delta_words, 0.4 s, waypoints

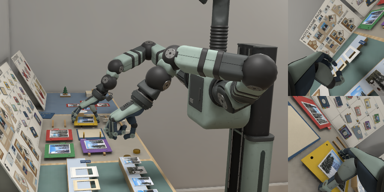R -242 455 1686, -2 100 2, -99 -2 -17, 81, tips 14 -14 101, 17 94 101, 3 94 103, -11 94 100. L -54 335 1048, -1 100 0, 98 1 22, 9, tips 15 -24 91, 15 -55 92, 5 -37 62, -8 -34 55. Base. Camera 469, 1 19 98, 100 -3 0

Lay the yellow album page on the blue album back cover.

R up 5 tipaway 0t498518504i500489503m500496501r500496502 L right 0 close 1t500500500i500500500m500500500r500500500 B500500500
